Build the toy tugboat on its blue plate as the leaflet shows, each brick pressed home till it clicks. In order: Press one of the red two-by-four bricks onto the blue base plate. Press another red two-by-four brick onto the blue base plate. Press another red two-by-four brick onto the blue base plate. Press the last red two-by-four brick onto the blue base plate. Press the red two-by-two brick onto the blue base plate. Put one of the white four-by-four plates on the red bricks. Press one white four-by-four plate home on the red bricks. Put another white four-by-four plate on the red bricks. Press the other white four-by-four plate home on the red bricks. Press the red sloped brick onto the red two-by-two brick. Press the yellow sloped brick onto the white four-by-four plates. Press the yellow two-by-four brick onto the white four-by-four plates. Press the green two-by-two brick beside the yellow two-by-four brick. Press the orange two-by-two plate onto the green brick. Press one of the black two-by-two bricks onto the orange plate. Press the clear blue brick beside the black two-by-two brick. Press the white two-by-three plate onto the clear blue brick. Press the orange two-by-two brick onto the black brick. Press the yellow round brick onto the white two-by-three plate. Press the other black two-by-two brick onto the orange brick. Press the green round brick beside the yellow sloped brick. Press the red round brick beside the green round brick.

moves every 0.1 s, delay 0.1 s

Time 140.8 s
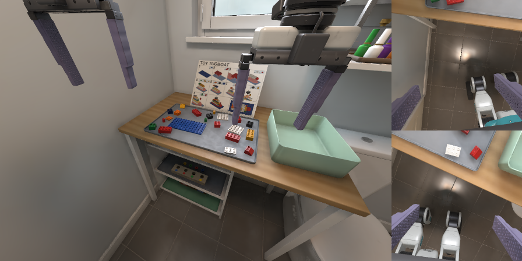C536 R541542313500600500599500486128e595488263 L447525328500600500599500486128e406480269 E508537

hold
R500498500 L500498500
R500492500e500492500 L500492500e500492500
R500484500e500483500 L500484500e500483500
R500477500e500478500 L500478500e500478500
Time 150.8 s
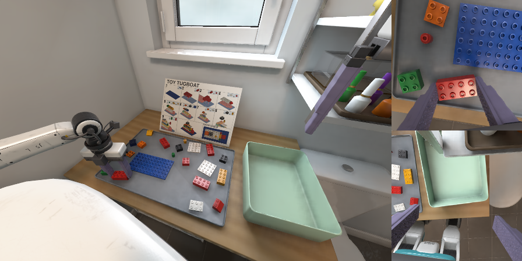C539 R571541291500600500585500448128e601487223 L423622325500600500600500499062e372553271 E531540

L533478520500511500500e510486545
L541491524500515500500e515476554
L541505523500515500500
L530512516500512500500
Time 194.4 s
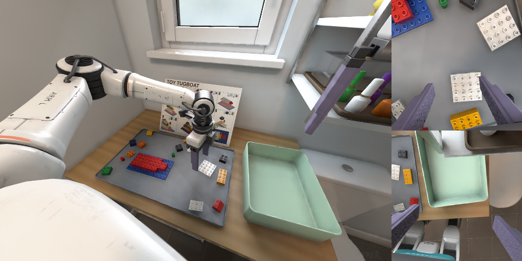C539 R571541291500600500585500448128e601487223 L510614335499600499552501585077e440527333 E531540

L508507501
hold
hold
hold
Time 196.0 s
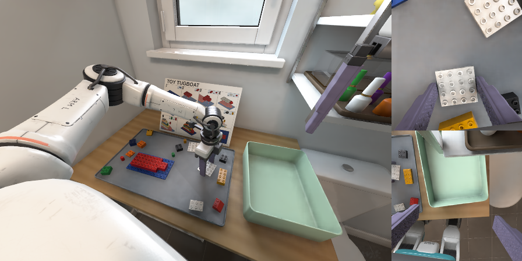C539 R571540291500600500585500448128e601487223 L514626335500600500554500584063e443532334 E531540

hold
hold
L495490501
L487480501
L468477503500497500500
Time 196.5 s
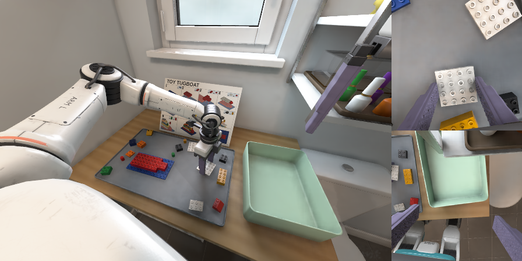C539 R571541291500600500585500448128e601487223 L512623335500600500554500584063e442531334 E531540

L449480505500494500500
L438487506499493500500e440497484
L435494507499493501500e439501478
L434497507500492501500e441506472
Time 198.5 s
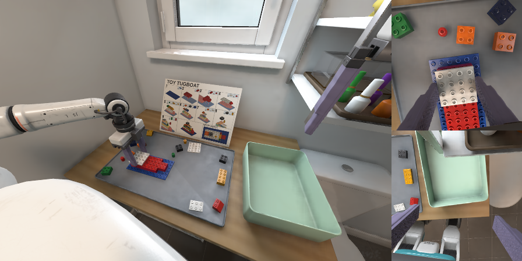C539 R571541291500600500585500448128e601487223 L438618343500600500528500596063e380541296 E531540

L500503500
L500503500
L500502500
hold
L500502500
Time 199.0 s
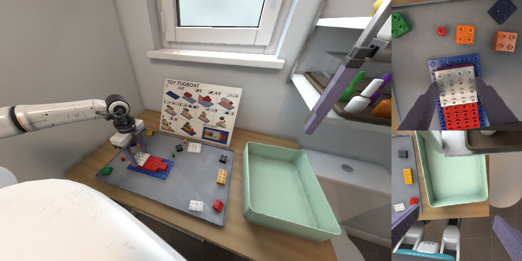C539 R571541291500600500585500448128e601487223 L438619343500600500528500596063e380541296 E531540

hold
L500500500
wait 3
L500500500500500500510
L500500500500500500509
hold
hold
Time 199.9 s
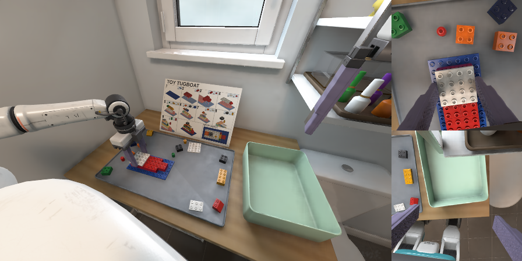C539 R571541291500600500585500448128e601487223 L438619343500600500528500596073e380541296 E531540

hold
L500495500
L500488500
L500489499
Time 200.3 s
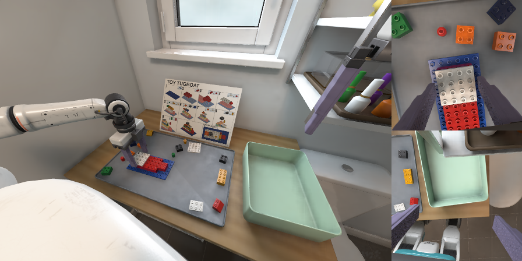C539 R571541291500600500585500448128e601487223 L438617343500600500528500596072e380541296 E531540

hold
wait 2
L500500501500500500465
hold
L500500500
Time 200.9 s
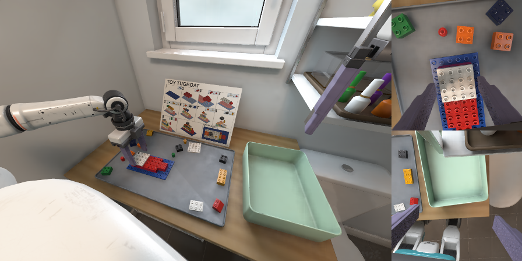C539 R571541291500600500585500448128e601487223 L438616343500600500528500596072e380541296 E531540

hold
hold
hold
L500501500
L500504500
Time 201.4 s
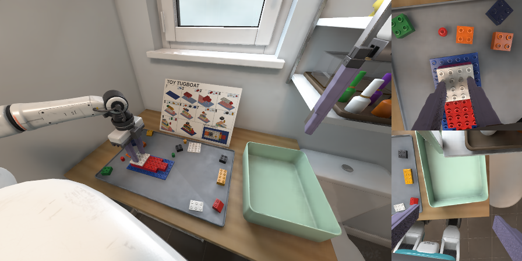C539 R571541291500600500585500448128e601487223 L438616343500600500528500596037e380541296 E531540

L500508500
L500511500
L500514500
L500519500
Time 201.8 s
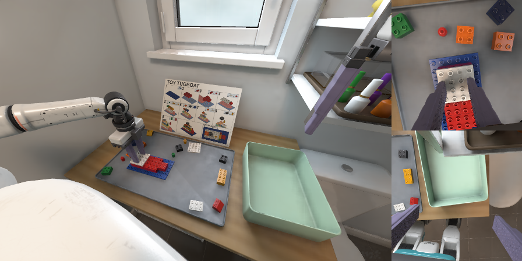C539 R571541291500600500585500448128e601488224 L438617343500600501528500596037e380540297 E531540

L499522500
hold
hold
hold
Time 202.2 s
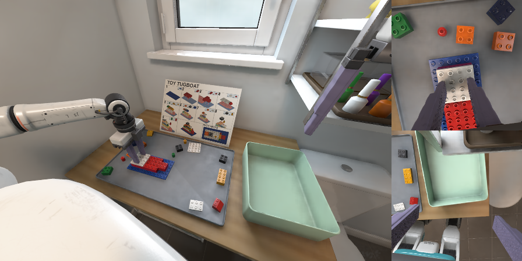C539 R571541291500600500585500448128e601488224 L438618344500600500528500596037e380540297 E531540

L500507500
L500497500
L500495500
hold
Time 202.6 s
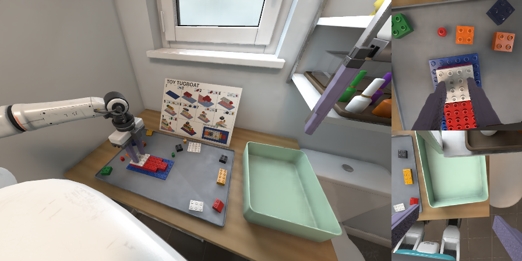C539 R571541291500600500585500448128e601487223 L438616343500600500528500596037e380540296 E531540

L500498499
hold
L501499501
L506494503500501500500
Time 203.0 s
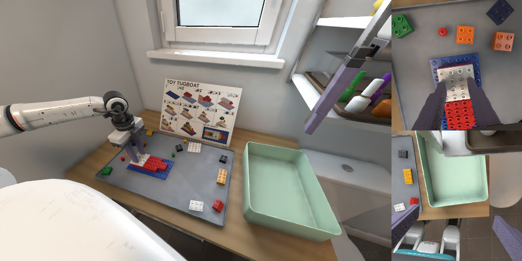C539 R571541291500600500585500448128e601487223 L438616343500600500528500596037e380540296 E531540

L514489506500505500500
L529489511500517500500
L543493516500528500540
L551498520500534500540
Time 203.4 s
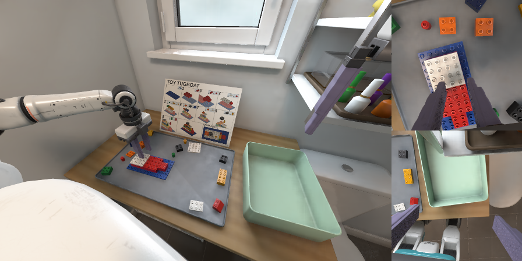C539 R571541291500600500585500448128e601487223 L450612347500600500550500587037e388537307 E531540

L553501520500536500540e542484540
L553503520500536499540e545485536
L552502521500536499535e548489532
L552503520500536500500e548494527
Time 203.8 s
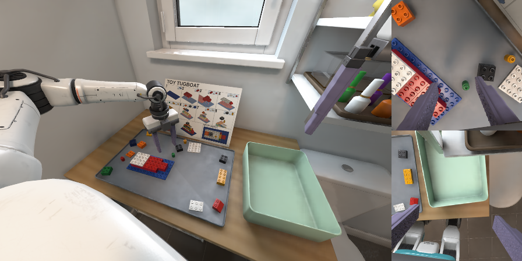C539 R571541291500600500585500448128e601487223 L473613356500600499588501548077e408531323 E531540

L552503520501536499500e550496523
L549504519501534499500e547500518
L543506517501530499500
L530508512500521499500
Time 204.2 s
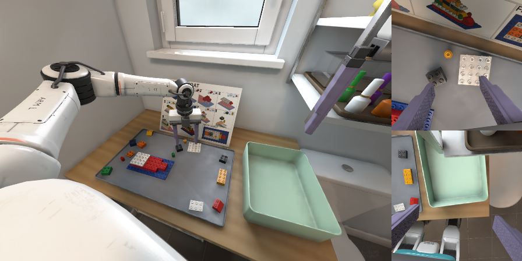C539 R571541291500600500585500448128e601487223 L492614364500600499600500504077e424530330 E531540

L517508507500512500500
L507505503501505500500
L502502501
hold
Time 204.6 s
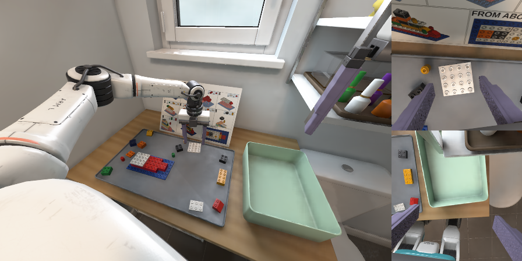C539 R571541291500600500585500448128e601487223 L499617366500600499599500488077e435532333 E531540

hold
L499508500
L499515500
L499519499
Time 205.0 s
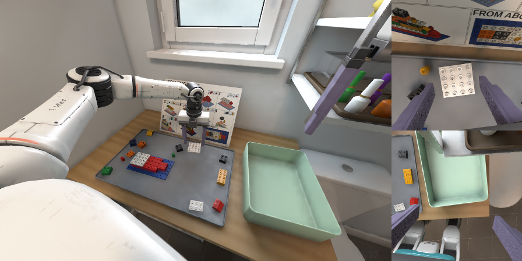C539 R571541291500600500585500448128e601487223 L499620366500600500599500488077e435534333 E531540

L500518500
L500514500
L500509500
hold
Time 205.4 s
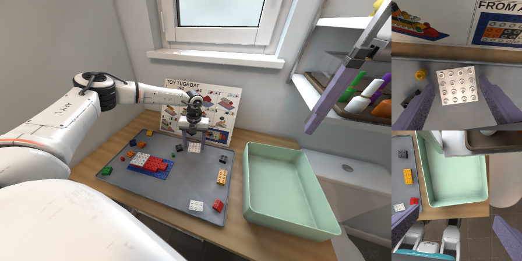C539 R571541291500600500585500448128e601487223 L499626366500600500599500488077e435536333 E531540

hold
L500500500500501500473
L500500500
hold
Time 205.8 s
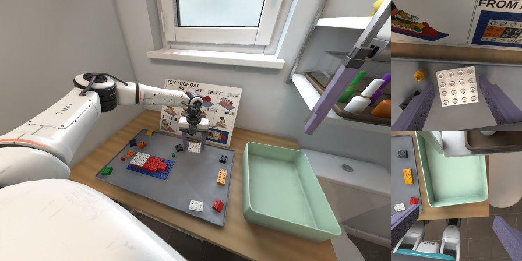C539 R571541291500600500585500448128e601487223 L499627366500600500599500487077e435536333 E531540

hold
hold
hold
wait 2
L500489500
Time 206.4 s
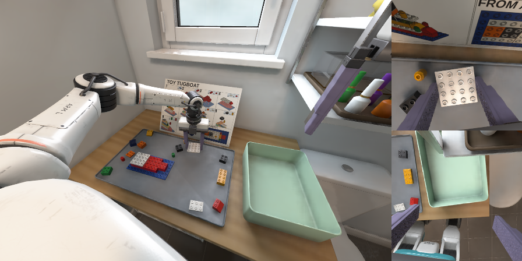C539 R571541291500600500585500448128e601487223 L499627366500600500599500487063e435536333 E531540

L500477500
L496461497
L489452494500497500500
L478459487500486500500e471480491
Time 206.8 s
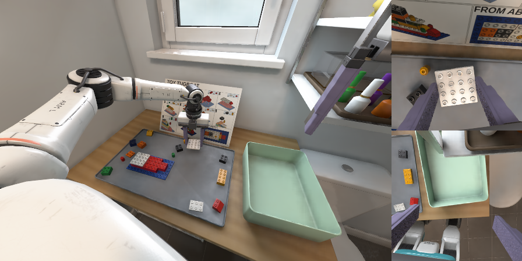C539 R571541291500600500585500448128e601487223 L498617366500600500599500487063e433532333 E531540

L468474480499473500500e464486488
L463491476499466500500e459496485
L461503476499463500500e461503484
L461509476499463501500
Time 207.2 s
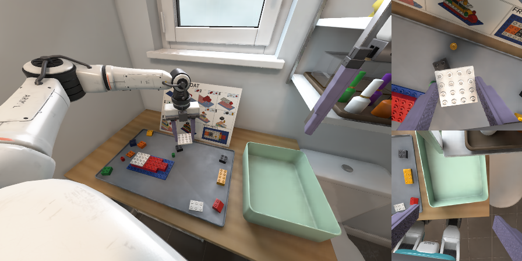C539 R571541291500600500585500448128e601488223 L486605358501600501598499522063e417527327 E531540

L460511475499463501500
L461512475499463500500
L462512476499463500500
L464513478499465500500
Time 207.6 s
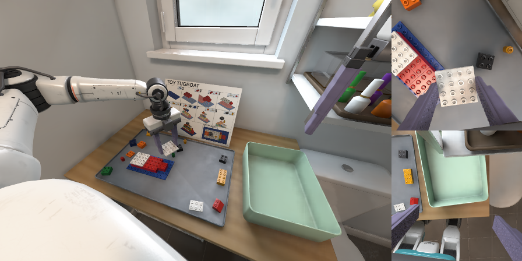C539 R571541291500600500585500448128e601488223 L469609347500600500571500570063e400531318 E531540

L469514480500469501500
L478513486500478501500
L487511492499487500500
L494506497499494500500
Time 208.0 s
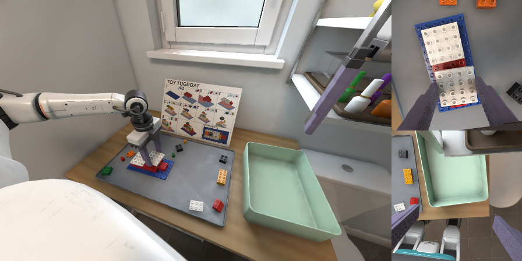C539 R571541291500600500585500448128e601488223 L455615339500600500531500595063e387537306 E531540

L499502499
hold
hold
L499504501
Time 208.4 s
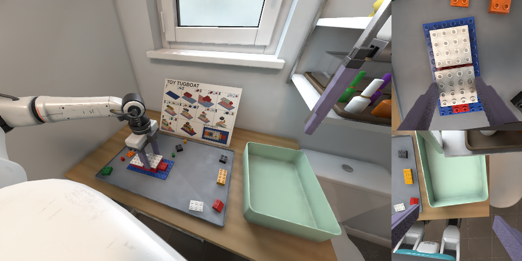C539 R571541291500600500585500448128e601487223 L454616338500600500528500596063e387537306 E531540

L498507501
L498507500
L499505500
L500504500
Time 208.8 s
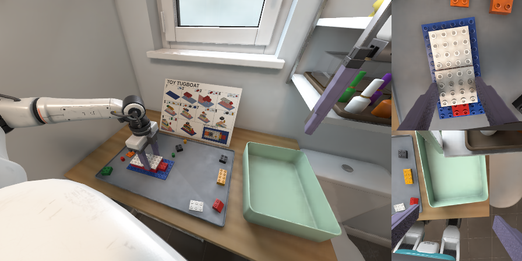C539 R571541291500600500585500448128e601487223 L453618338500600499528501596063e387537306 E531540

L501503500
L500502500
L500502500
hold
hold
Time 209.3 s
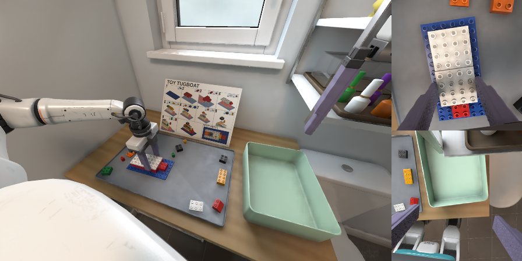C539 R571541291500600500585500448128e601487223 L453619338500600500528500596063e387537306 E531540

L500500500
hold
hold
hold
L500500500500500500510
L500500500500500500509
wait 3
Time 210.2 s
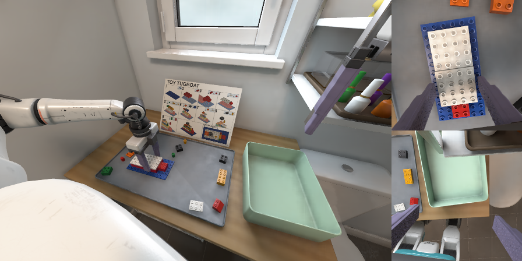C539 R571541291500600500585500448128e601487223 L453619338500600500528500596073e387538306 E531540

hold
L500498500
L500491500
L500488500
L500492500
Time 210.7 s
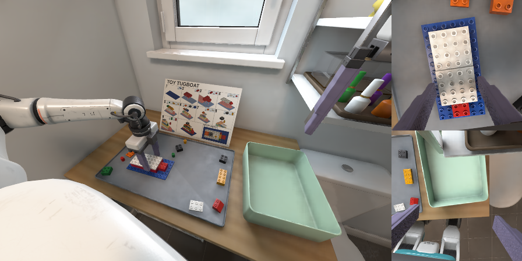C539 R571541291500600500585500448128e601487223 L453618338500600499528500596072e387537306 E531540

hold
hold
L500500500500500500465
hold
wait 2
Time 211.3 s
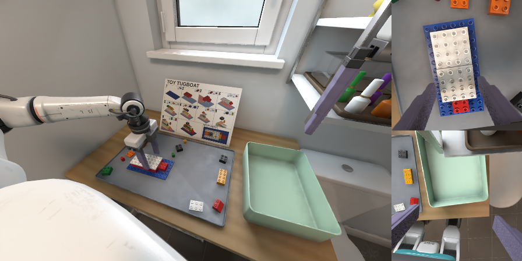C539 R571541291500600500585500448128e601487223 L453616338500600500528500596072e387537305 E531540

hold
hold
L500501500
L500503500
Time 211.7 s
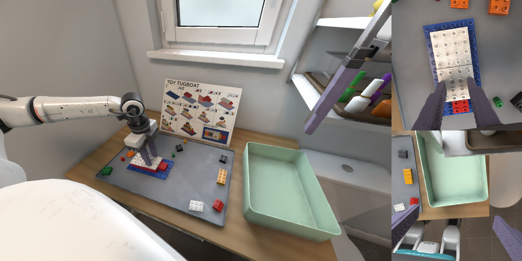C539 R571541291500600500585500448128e601487223 L453616338500600500528500596037e387537305 E531540

L500505500
L500509500
L500512500
L500517500
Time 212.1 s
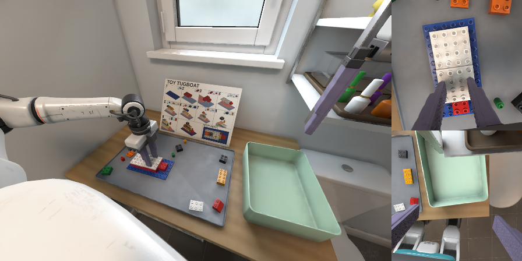C539 R571541291500600500585500448128e601488224 L453617339500600500528500596037e387537306 E531540

L500521500
L500521500
hold
hold
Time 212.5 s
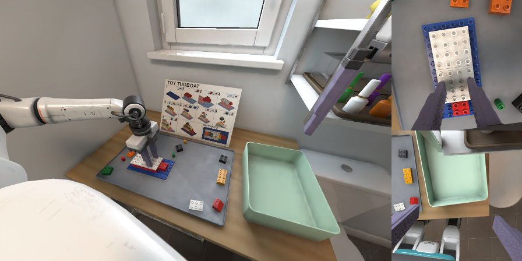C539 R571541291500600500585500448128e601488224 L453618339500600500528500596037e387538307 E531540

L500507500
L500497500
L500495500
hold
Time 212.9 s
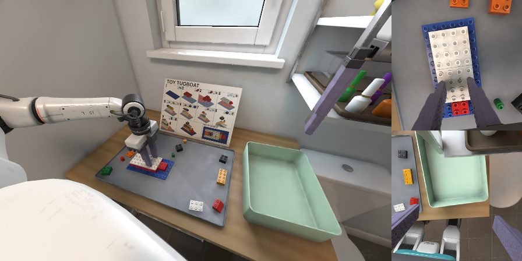C539 R571541291500600500585500448128e601487223 L453616338500600499528501596037e387537305 E531540

hold
hold
L505494497
L513488492
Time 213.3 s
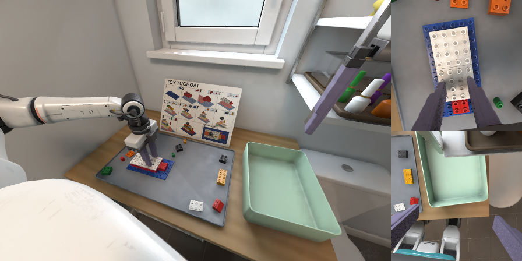C539 R571541291500600500585500448128e601487223 L454616338500600500528500596037e387537305 E531540

L527488484500503500500
L540493476500505500509
L547498471500506500500e532488530
L549501469500506500500e542486533
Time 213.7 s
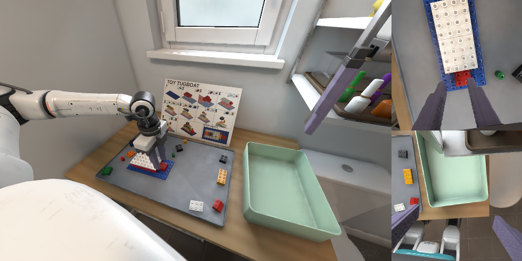C539 R571541291500600500585500448128e601487223 L467612330500600500533500594037e393535312 E531540

L549501469500506500500e548487532
L549502468499506500500e551490529
L550502469499506499500
L550502469500506499500
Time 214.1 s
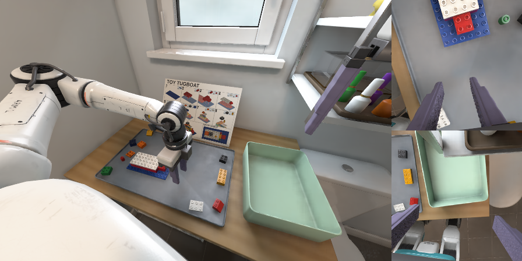C539 R571541291500600500585500448128e601487223 L491612315499600500543500590046e420528329 E531540

L550502469500506499500
L549502469500505499500
L546504471499505499500e559499504
L540506475499505499500
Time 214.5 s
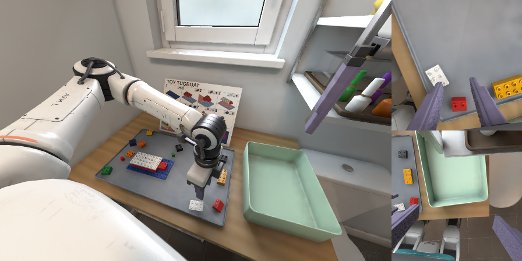C539 R571541291500600500585500448128e601487223 L510613303499600500549500587046e441528333 E531540

L528507483500504499500
L516508490
L507505496
hold
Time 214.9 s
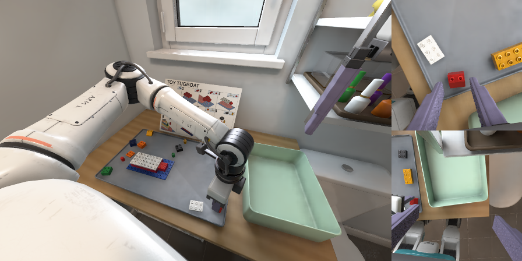C539 R571541291500600500585500448128e601487223 L521617296500600500553500585046e459530333 E531540

hold
hold
hold
L499507501500501500500
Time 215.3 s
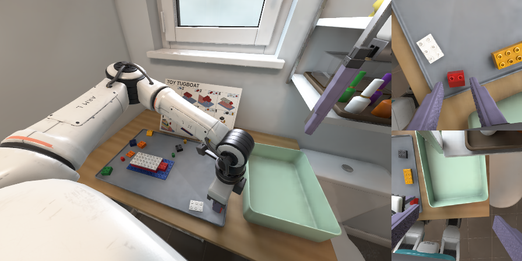C539 R571541291500600500585500448128e601487223 L521617296500600500553500585046e458530333 E531540

L499513501
L499516500500501500500
L500516500
L500513500
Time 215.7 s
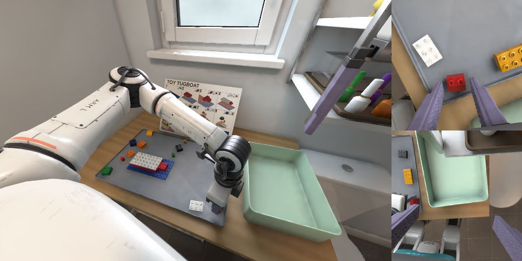C539 R571541291500600500585500448128e601487223 L521623296500600500554500584046e459534333 E531540

L500507500
L500503499
hold
hold
